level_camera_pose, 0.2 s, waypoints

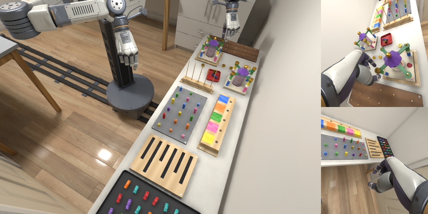R -101 507 589, 1 100 0, 38 0 -92, 17, tips 15 24 125, 15 69 126, 6 43 74, -10 40 66, -22 39 60. L 408 594 943, 0 100 1, -10 -1 99, 15, tips 15 -26 124, 15 -68 126, 6 -44 74, -10 -40 66, -21 -39 59. Base. Camera 1517, 3 81 58, 100 -4 0
R475627397501600500538500408017t500500500i500500500m500500500r500500500l500500500 L602649486500600501490499599015t500500500i500500500m500500500r500500500l500500500 B500500500

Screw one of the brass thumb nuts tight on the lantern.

R475627397501600500539500408018r500499500l500500498 L602649485499600500436499577015i500501500m500500501
